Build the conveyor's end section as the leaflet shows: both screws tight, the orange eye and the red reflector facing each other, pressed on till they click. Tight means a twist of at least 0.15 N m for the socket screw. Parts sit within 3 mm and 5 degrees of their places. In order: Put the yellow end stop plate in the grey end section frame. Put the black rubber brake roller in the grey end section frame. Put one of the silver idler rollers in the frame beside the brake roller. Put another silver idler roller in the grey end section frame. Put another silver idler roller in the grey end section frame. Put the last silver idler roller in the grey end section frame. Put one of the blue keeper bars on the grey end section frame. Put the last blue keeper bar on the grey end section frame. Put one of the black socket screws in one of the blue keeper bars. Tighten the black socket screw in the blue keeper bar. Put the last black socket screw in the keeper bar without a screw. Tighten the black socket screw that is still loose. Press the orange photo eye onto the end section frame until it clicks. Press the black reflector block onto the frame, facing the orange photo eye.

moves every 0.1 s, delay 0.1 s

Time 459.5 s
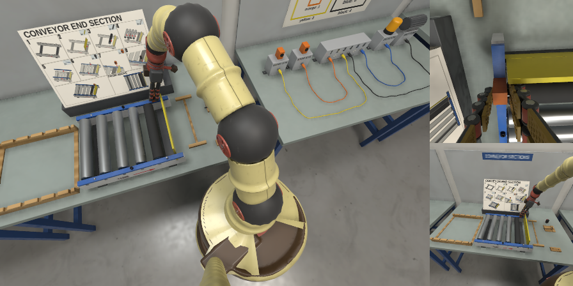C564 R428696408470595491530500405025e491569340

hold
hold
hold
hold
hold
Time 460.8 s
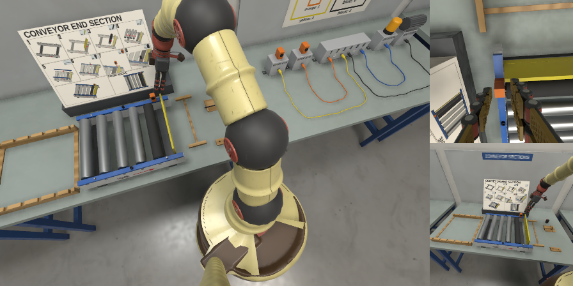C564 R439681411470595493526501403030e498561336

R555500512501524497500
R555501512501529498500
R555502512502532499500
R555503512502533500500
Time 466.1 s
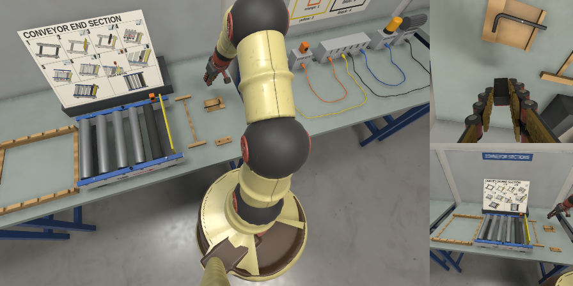C564 R495695435476591534418500442023e521562337

R488451473
R484463462499502500500
R480474453499504500500
R478486447499504500500
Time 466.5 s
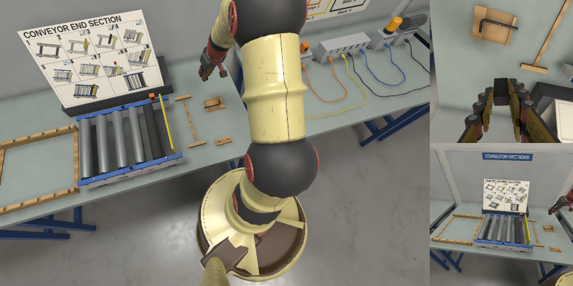C564 R490678422477591534417500444023e521548322

R477493446499504500500
R478498445499504500500
R478499446499505500500
R478499445499504500500
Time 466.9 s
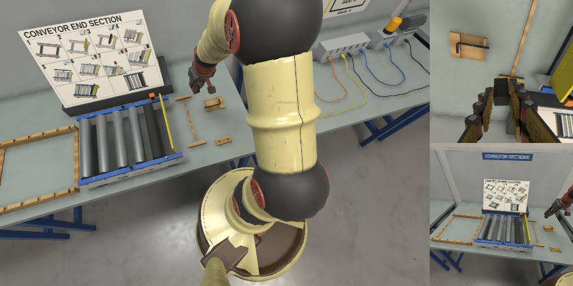C564 R481675401480591536413501450023e519541306

R478499445499504501500
R478499445499504501500
R478499446499505501500
R478499446499505500500
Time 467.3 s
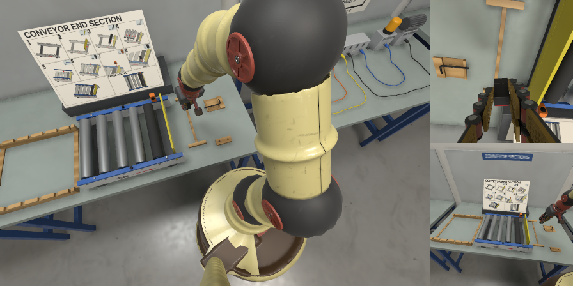C564 R472676378482591537410500456023e519536293

R478499446499504500500
R478499445499504501500
R478500445499504501500
R479500445499504501500
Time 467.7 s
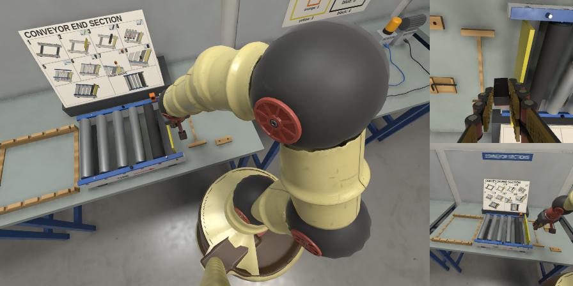C564 R462675356485591539407501463023e524538279

R479501447499504501500
R480502451498504501500
R483506457498503500500
R489517470498502500500
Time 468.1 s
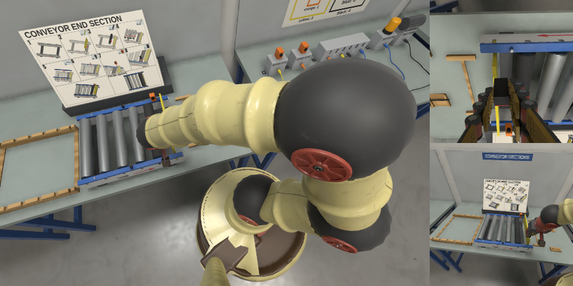C564 R453676335487591540405500469023e530542274

R494527482
R498526492499501501500
R501517497
R502507499
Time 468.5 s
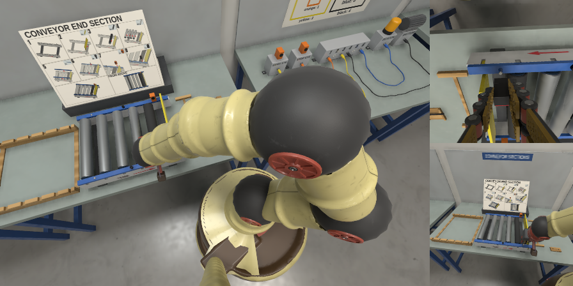C564 R450686329489591539404500471023e525546275

hold
hold
hold
hold
